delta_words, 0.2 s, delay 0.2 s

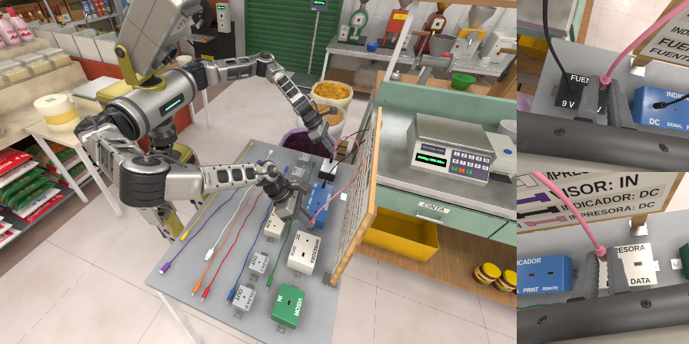R 159 587 411, 66 72 -20, -30 0 -96, 12. L 307 591 768, 63 73 -26, -38 1 -92, 12. Base. Camera 747, 1 69 73, 100 -1 0

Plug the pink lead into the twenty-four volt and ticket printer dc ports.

R down 58 near 1 tipaway 0 close 12 L down 65 near 1 tipaway 0 close 11
